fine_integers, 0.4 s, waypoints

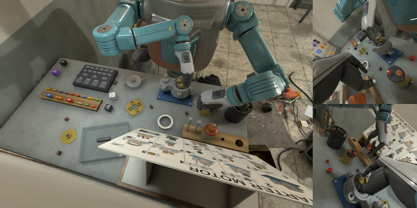R 380 73 125, 1 1 -100, 93 38 1, 14, tips 16 26 124, 15 68 125, 6 43 72. L 513 177 134, 0 1 -100, 2 100 0, 14, tips 15 -26 124, 15 -68 125, 7 -43 74. Base. Camera 847 83 668, -49 -16 -85, -26 97 -4
37976,7326,12512,17485,26016,171,1425,1554,2621,12431,1520,6792,12521,619,4300,7152,51319,17725,13352,-297,-31386,-79,1419,1540,-2623,12429,1500,-6752,12543,657,-4332,7382,0,0,0

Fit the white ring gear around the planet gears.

37976,7317,15185,17489,26013,157,1461,1569,2591,12435,1496,6782,12519,645,4365,7433,51296,17739,13353,-296,-31386,-79,1433,1555,-2602,12432,1483,-6727,12541,571,-4354,7322,2,-1,-1
